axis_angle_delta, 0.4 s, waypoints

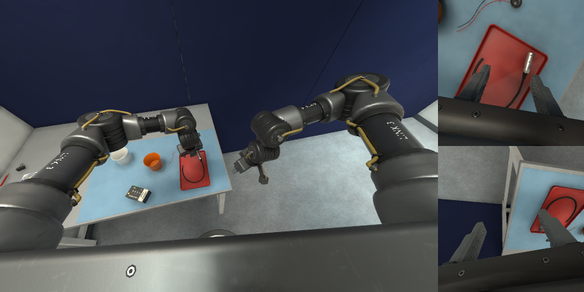R 424 -125 1019, 27 15 -95, -51 86 0, 82. L 561 116 940, 29 12 -95, 39 -92 1, 62. Base. Camera 124 -5 1587, 59 -4 -81, -6 -100 0

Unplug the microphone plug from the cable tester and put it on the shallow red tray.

right position: 0.0 0.0 0.0
left position: -2.9 2.8 3.6; rotation: 0.20 0.98 0.02 0.5; gripper: 7.0
base: 0.0 0.0 0.0
